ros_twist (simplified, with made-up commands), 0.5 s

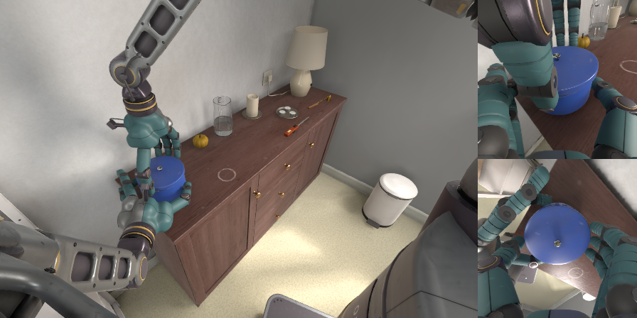R 789 -289 103, 3 0 -100, 30 -95 0, 162, tips 0 -96 232, 37 87 235, 0 94 235, -37 88 235. L 783 -262 41, 44 -86 -26, -90 -42 -15, 156, tips 0 96 232, 37 -134 229, 0 -89 235, -37 -134 229. Camera 312 138 661, 28 -69 -67, -92 -38 0

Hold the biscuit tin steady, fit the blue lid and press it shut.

right_twist: {linear: {x: 0.008, y: 0.004, z: -0.012}, angular: {x: -0.01, y: 0.00, z: 0.00}}
right_gripper: {position: 0.147}
right_thumb: {thumb_x: 0.000, thumb_y: 0.000, thumb_z: 0.000}
right_index: {index_x: 0.000, index_y: 0.000, index_z: 0.000}
right_middle: {middle_x: 0.000, middle_y: 0.000, middle_z: 0.000}
right_ring: {ring_x: 0.000, ring_y: 0.000, ring_z: 0.000}
left_twist: {linear: {x: 0.000, y: 0.000, z: 0.000}, angular: {x: 0.00, y: 0.00, z: 0.00}}
left_gripper: {position: 0.141}
left_thumb: {thumb_x: 0.000, thumb_y: 0.000, thumb_z: 0.000}
left_index: {index_x: 0.000, index_y: 0.000, index_z: 0.000}
left_middle: {middle_x: 0.000, middle_y: 0.000, middle_z: 0.000}
left_ring: {ring_x: 0.000, ring_y: 0.000, ring_z: 0.000}
